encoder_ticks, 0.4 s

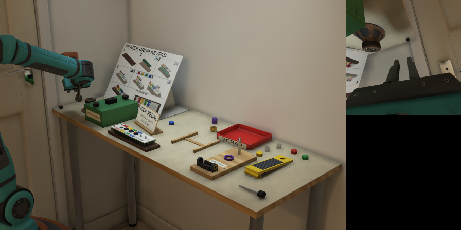R joints -6 -14 128 64 55 -98, 541 219 117, 29 77 -56, -94 35 0, 22. Base. Camera -677 -1452 737, 71 62 -35, 66 -75 -1
1976,1887,3508,2774,2678,938,22,0,0,2048

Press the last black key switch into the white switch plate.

1871,1965,3470,2808,2684,875,22,0,0,2048
